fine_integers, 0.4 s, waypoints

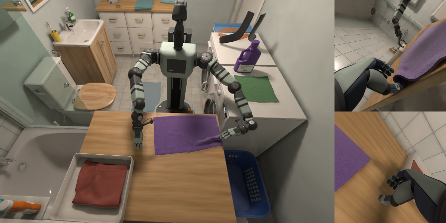R 706 -163 871, -6 -2 -100, 99 10 -6, 35, tips 13 16 105, 17 63 105, 3 64 105, -11 64 102. L 589 370 857, 29 -56 -78, -36 69 -63, 30, tips 12 -18 104, 17 -61 105, 3 -61 105, -11 -62 102. Base. Camera 1110 62 1821, -58 -8 -81, -13 99 0
70555,-16296,87139,-20789,-23063,827,3521,1277,1578,10456,1748,6344,10530,316,6373,10511,-1060,6383,10240,58888,36985,85655,-6728,27460,-9692,3047,1229,-1776,10404,1746,-6055,10515,335,-6110,10492,-1067,-6153,10203,0,0,0

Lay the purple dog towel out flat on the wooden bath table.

70544,-16301,87132,-20782,-23051,831,3523,1237,1524,10518,1742,6351,10473,313,6366,10515,-1049,6322,10235,58241,38973,87275,-6794,27764,-9039,3047,1232,-1706,10384,1763,-5996,10515,335,-6091,10486,-1063,-6085,10199,10,2,-2
